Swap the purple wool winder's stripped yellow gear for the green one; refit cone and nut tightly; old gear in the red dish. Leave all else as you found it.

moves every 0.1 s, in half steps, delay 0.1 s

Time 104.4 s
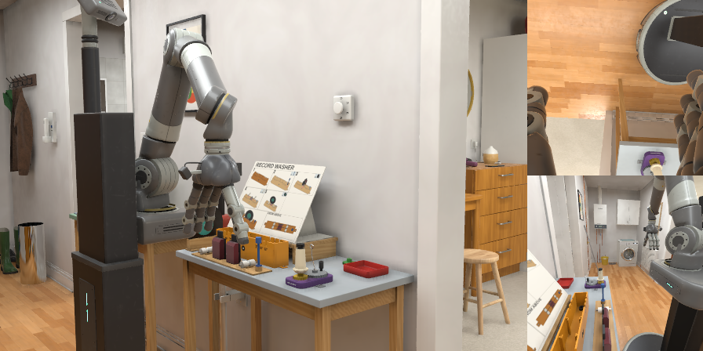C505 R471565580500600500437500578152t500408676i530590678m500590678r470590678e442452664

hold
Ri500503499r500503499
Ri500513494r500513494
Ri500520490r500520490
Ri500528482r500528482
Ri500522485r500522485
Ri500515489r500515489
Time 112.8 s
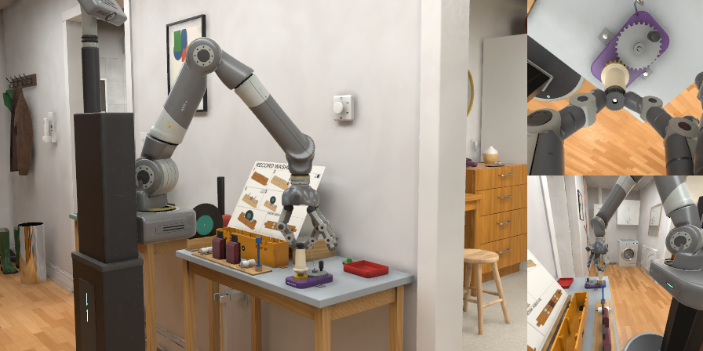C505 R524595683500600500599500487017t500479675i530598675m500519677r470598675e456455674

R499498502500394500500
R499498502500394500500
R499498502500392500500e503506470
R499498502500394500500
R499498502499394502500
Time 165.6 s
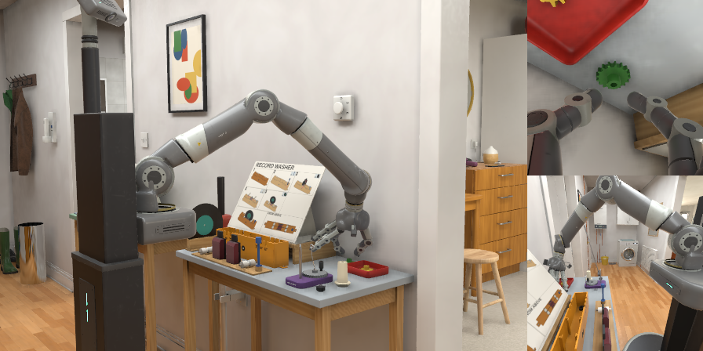C505 R571616744498590543401492513028t500473676i530625657m500525678r470625657e496492700

R499522502
R500516500
R500508500501500498500
R500502500
hold
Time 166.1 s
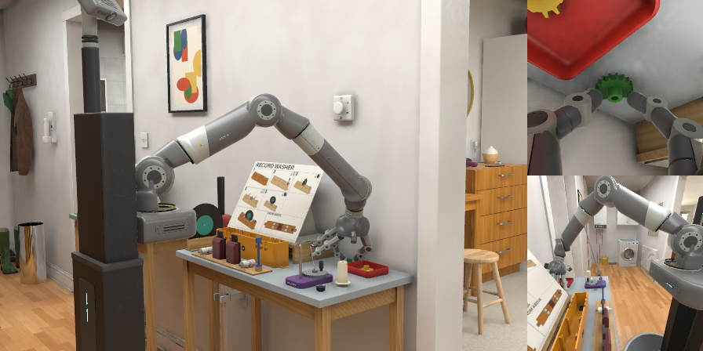C505 R571621744499590543401493513028t500473676i530625657m500525678r470625657e497495700

hold
Rt500505500m500495500
hold
Rt500505500m500495500
Rt500505500m500495500
Rt500505500m500495500
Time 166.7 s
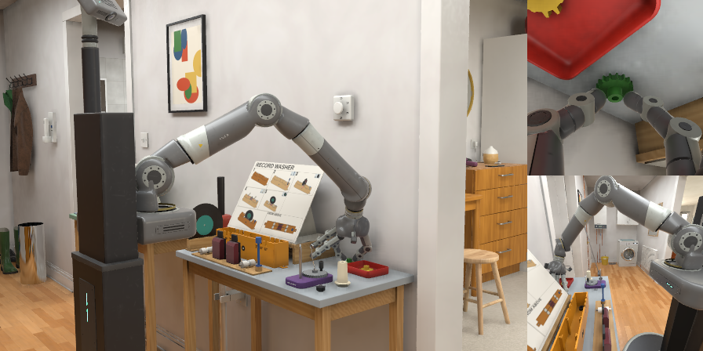C505 R571621744499590543401493513019t500477676i530625657m500520678r470625657e497495700

Rt500505500m500495500
Rt500501500m500499500
Rt500504498i500498502m500493497r500498502
Rt500508496i500493506m500486494r500494505
Rt500512495m500482492r500493506
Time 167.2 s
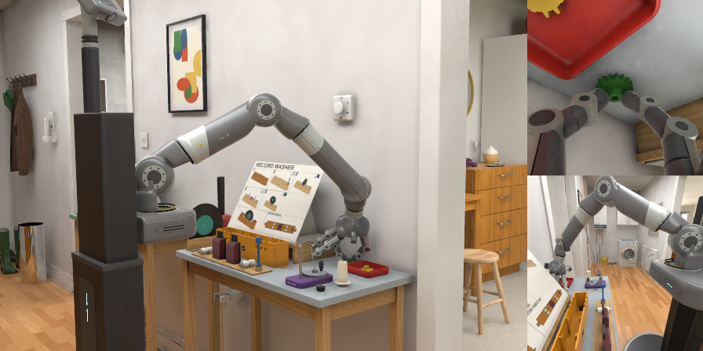C505 R571621744499590543401493513013t500480676i530624657m500517678r470624658e497495700

R500494500i500493506r500493506
R500480500i500492506m500484494r500492506
R497458497i500492506r500492506
R493434490500504500500i500492506r500492506
R482422476498506499500i500492505r500492505
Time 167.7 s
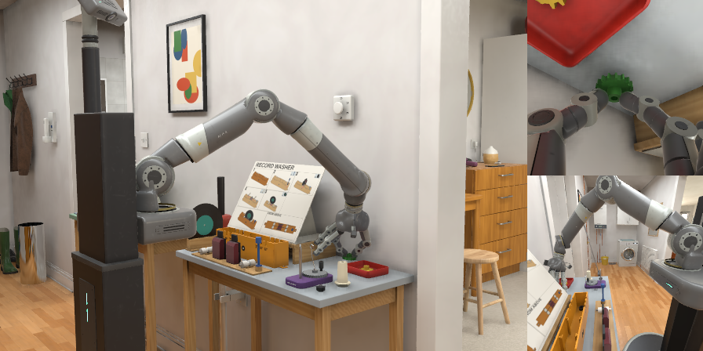C505 R570614744499590543401493513012t500480676i530612667m500515677r470612667e495492700

R468418461499506498500
R458424446501508498500i500497502m500485494r500497502
R449436431500508500500i500495503r500496502
R445450425498508499500e441438460
R441458422498506499500i500497501r500497501
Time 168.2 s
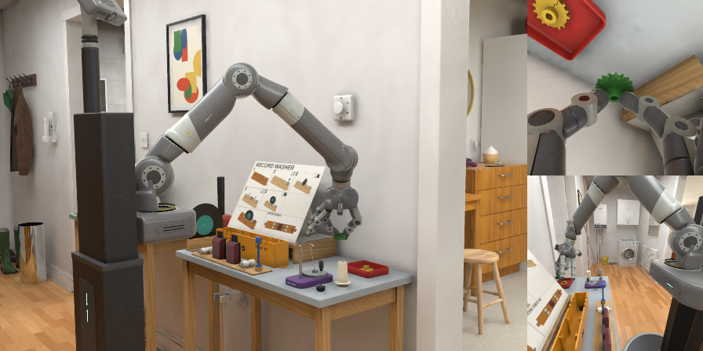C505 R560594729505591542402496521012t500480676i530604672m500515677r470604672e480472695

R439466417498506499500i500499500r500497502
R437474415500508500500i500498501r500496502
R437480415500508500500i500496502
R435484414498508499500r500498500
R435488414498508499500r500498500
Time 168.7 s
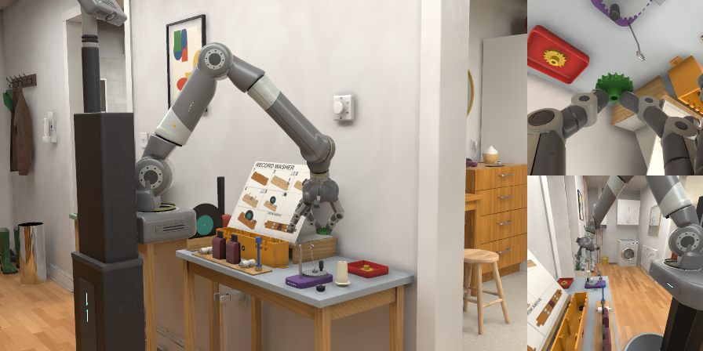C505 R542586707510591541404498529012t500480676i530599675m500515677r470598675e463459685

R435492414500506500500i500498501r500497501
R442498420500506500500
R451502433500506500500
R463506449500504500500
R475510465
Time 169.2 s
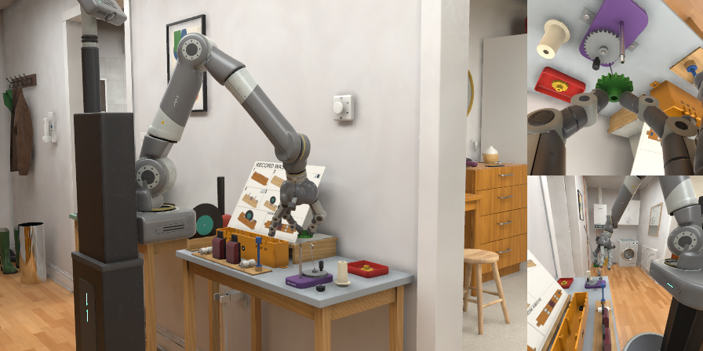C505 R527585686515590540406500535012t500480676i530597676m500515677r470595676e450452679

R485512479498502501500
R493514494
R500510500500500500500
R502506501
hold
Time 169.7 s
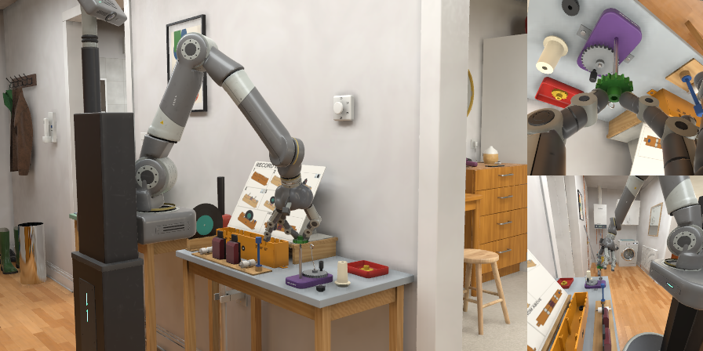C505 R524588682515590540407500536012t500480676i530597676m500515677r470595676e450452678

hold
hold
R498504499499506502500
R498510501499510502500
R499512502
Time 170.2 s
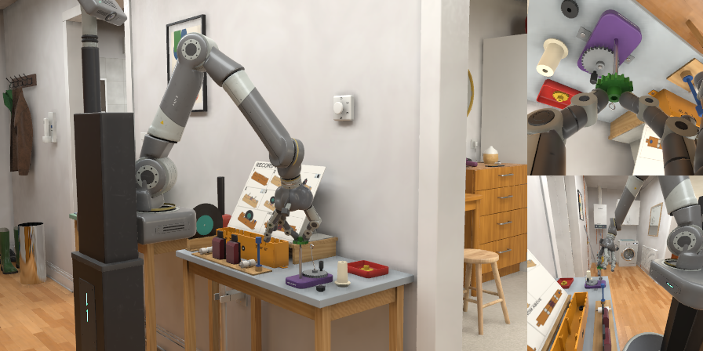C505 R524588682516591539408499539012t500480676i530597676m500515677r470595676e450453678

R499512502t500513495i500499500m500486495e505504491
R500512500
R498512499
R498512499i500498500
R500510500
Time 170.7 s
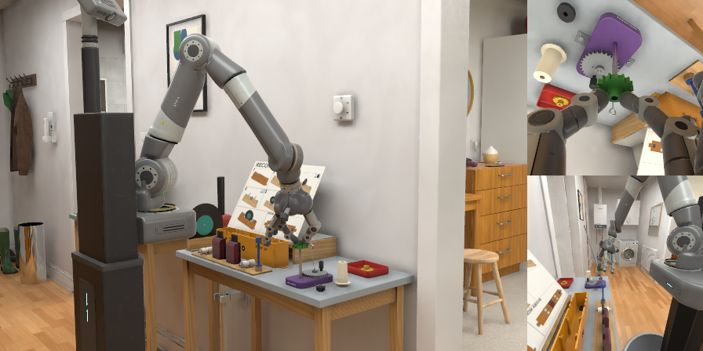C505 R524592683516591539408499540012t500480676i530596676m500515677r470595676e452453676

hold
R500506500
hold
hold
R500506500
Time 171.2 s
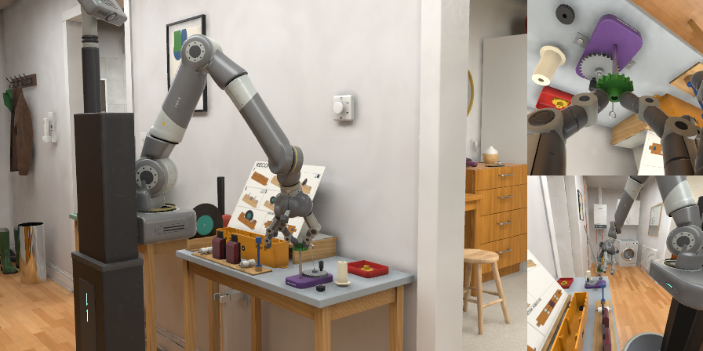C505 R524593683516591539408499540012t500480676i530594676m500515677r470595676e453454676

R500514500
R500522500
R500528500
R500536500
R500542500
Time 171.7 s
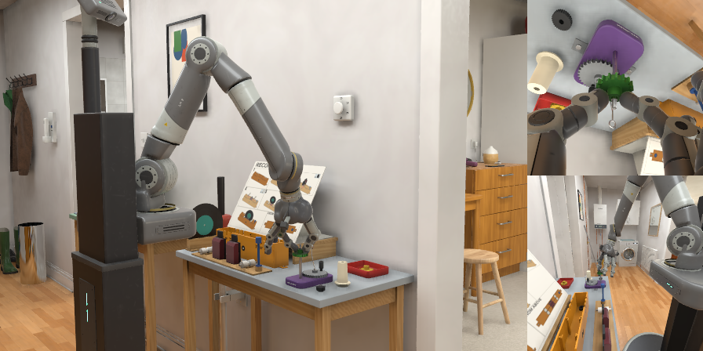C505 R524599683516591539408499540012t500480676i530594676m500515677r470595676e457456675

R500544500
R498544499
R498544499
R500542500
R500534500
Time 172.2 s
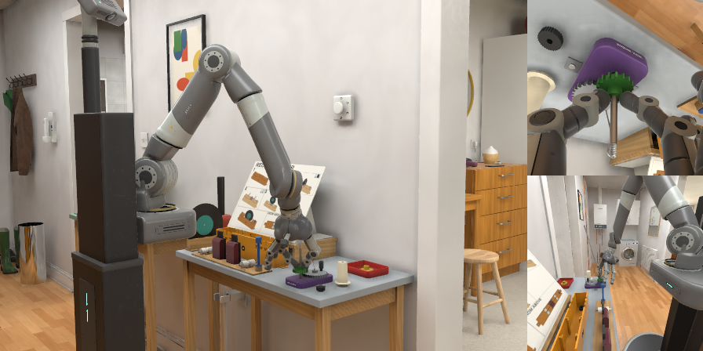C505 R524611683516591539408499540010t500482675i530594676m500515678r470595676e466462672

R498524499
R498512499
Rt500506498i500502500m500494498r500501499
Rt500502499i500507497m500498500r500506497
Ri500511495r500510495
Rt500502500i500508496m500498500r500508496
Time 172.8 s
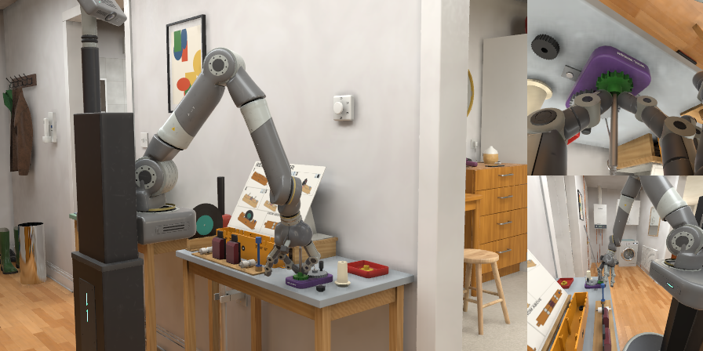C505 R524615682516591539408499540005t500485674i530597675m500513677r470596675e470464670

R499506502t500501500i500499501m500499500r500498501
Rt500500499i500492504m500500499r500492504
R500504500t500499500m500501500
R498500499t500497500m500503500r500496502
R498486499t500496500m500504500
